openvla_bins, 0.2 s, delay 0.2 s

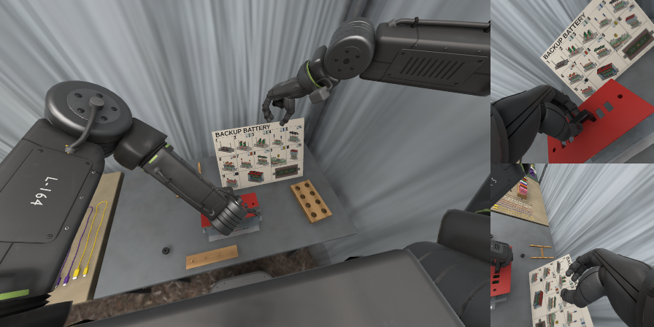R 81 -114 443, -1 61 79, -83 -45 33, 21, tips 13 23 104, 20 56 105, 5 57 105, -8 34 55, -18 33 50. L -53 140 581, -2 59 80, 22 79 -57, 10, tips 13 -27 104, 20 -49 105, 5 -49 105, -8 -35 47, -18 -35 43. Base. Camera 753, 0 -61 -80

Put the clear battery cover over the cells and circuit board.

128 128 128 128 128 128 66 128 128 128 128 128 128 128 128 128 128 128 128 128 128 128 128 129 131 128 128 128 0 128 128 128 128 128 128 128 128 128 128 128 128 128 128 128 128 128 128
